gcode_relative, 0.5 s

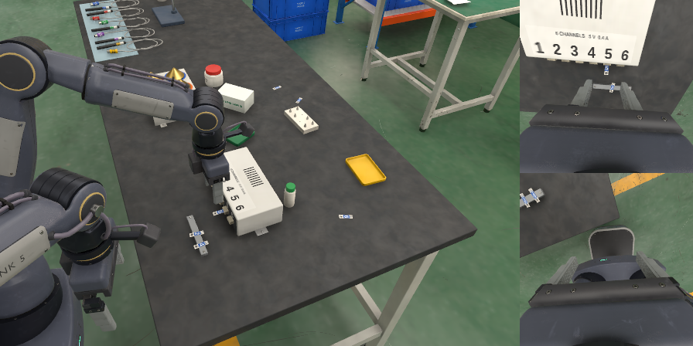R 306 37 188, 0 0 -100, 0 -100 0, 110. L 485 308 119, 0 0 -100, 26 -96 0, 52. Base. Camera 492 -322 784, 11 70 -70, 99 -14 1

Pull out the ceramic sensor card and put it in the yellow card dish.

T2 G91 G1 X0.0 Y-1.2 Z-3.2 A-0.2 B0.1 C0.5 S49.4
